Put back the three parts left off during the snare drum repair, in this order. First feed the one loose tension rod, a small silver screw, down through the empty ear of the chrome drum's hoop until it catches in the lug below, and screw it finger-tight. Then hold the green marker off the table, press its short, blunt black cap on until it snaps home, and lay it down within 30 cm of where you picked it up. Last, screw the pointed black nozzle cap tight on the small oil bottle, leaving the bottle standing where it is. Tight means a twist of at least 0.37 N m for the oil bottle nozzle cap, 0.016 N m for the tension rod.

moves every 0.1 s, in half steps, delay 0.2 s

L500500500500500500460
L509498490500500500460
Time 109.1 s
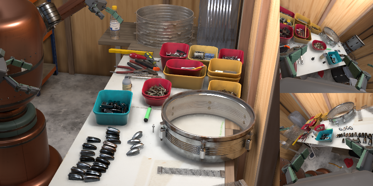C529 R401668586576548543536523410138e285693555 L465658734560540431442462428138e359687792

L520498476500500500460
L541496452502498502460
L559496431504498501460
L574496412504498501460e602452550
L582496401504498501460e637462543
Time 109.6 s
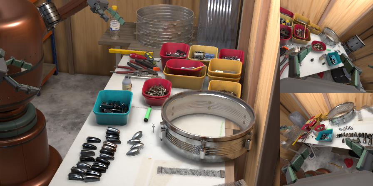C529 R401668586576548543536523410138e285693555 L470658728560541432443462427106e365683796

L587494394504496501460e655456538
L584492388504496501460
L577492381504496501460e669440518
L568492377504496501460e675440502
L559492370504496501464
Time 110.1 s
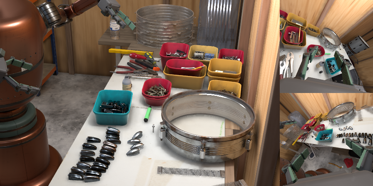C529 R401668586576548543536523410138e285693555 L487657707561544434445464425060e394673803

L550490368505496503500
L536490364505496503500
L525490360505496503500
L514492358506494501500
L508492357506494501500
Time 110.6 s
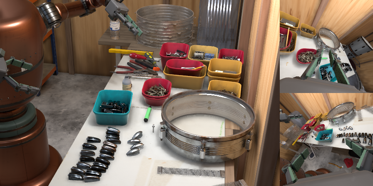C529 R401668586576548543536523410138e285693555 L496656681561548437447465423024e428656798

L503492364506496501500e643392398
L501492374504496501500e622402396
L501492396e590416409
L499494421502498502500
L499496449
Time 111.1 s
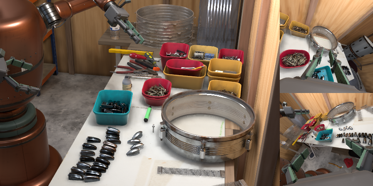C529 R401668586576548543536523410138e285693555 L497654654562551441450468420024e456636779

hold
hold
L500498498
hold
hold
hold
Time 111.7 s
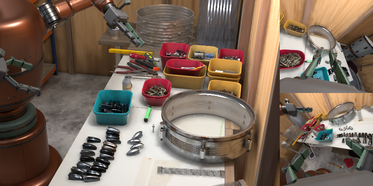C529 R401668586576548543536523410138e285693555 L497654648562552441451468419024e461631773

hold
L502498502500498500500
L505498503
L509498505498496502500
L513498506496496503500e501514504
L515498507496494503500e504520501
L520498509497494505500e506528501
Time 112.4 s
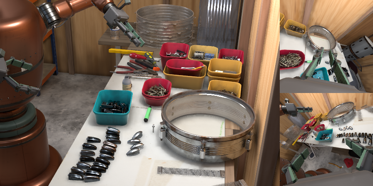C529 R401668586576548543536523410138e285693555 L498654648563552442452467419024e461631773

L522500508495492505500e506526499
L526500510495492507500e506526499
L526502510493492507500e506530497
L528502509493492507500e508536497
L530504509493490509500e510536496
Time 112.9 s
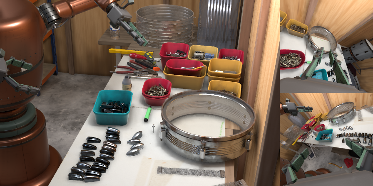C529 R401668586576548543536523410138e285693555 L502654650564552443457463418024e462636773

L532508507493490509500e511540494
L531512505494490511500e514540487
L526518500494492513500e516542485
L523524494494492515500e519542481
L518532487497494517500e524544474
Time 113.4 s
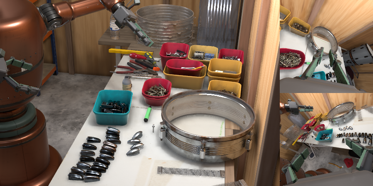C529 R401668586576548543536523410138e285693555 L508655651563554445465457417024e464644771

Re500500500 L515538479497496517500e527544467
L510544474499496518500e528542461
L506546466501498518500e531538454
L502548463503498518500e532534450
L499548458503500518500e532534448
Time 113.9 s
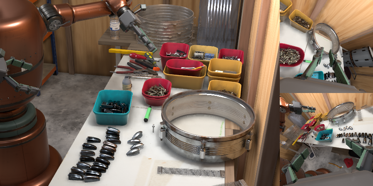C529 R401668586576548543536523410138e285693555 L512662648559560446473451417024e469653764

L496548452503500518500e533530442
L491544449505502517500e533528442
L489542445507502517500e534524437
L484540442509504515500e533520433
L482538440509504515500e533516429
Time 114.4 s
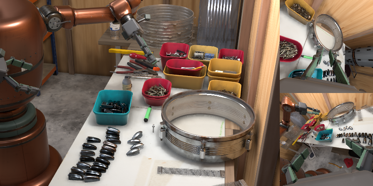C529 R401668586576548543536523410138e285693555 L511672639551569448480451415024e476658753

L479534437510506512500e532510428
L477528437510506512500
R498498500 L473524438512506510500
L473520440514506508500e527492422
L473516440513506506500e525486423
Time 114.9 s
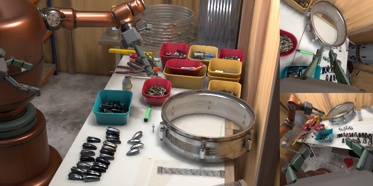C529 R401668586576548543536523410138e285693555 L508679627543577452482455412024e482660738

L474512444515506504500e523478421
L474508446514506502500e520474426
L475504451516504501500e518468426
L478498455516504499500e514464431
L479494461518502497500e513460433
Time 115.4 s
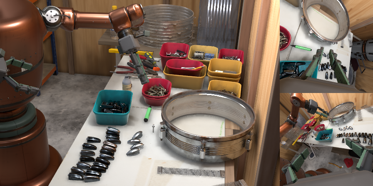C529 R401668586576548543536523410138e285693555 L502683615538583459480464409024e486656722

L482492465517502495500e509458436
L486490468517502493500e508454440
L489486473517500491500e505452444
L492484477515500491500e503454449
L495480483515498491500e500450453
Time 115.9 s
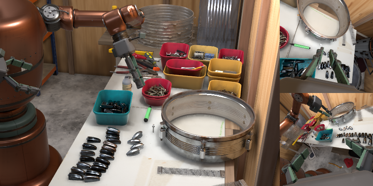C529 R401668586576548543536523410138e285693555 L499682607540586469477476406024e488648709

L498478486514498489500e499452458
L500476490514498489500e498454462
L501476492512498490500e496454466
L503476493510498490500e495456468
L503476495510496490500e493456471
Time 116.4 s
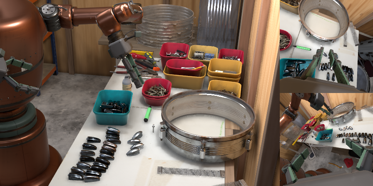C529 R401668586576548543536523410138e285693555 L498678604546586478477488403024e488638700

L506474497509496490500e494462475
L504476499509496490500e494468479
L506478501507496493500e495472485
L506482501507496493500e496474487
L504482501e494472489
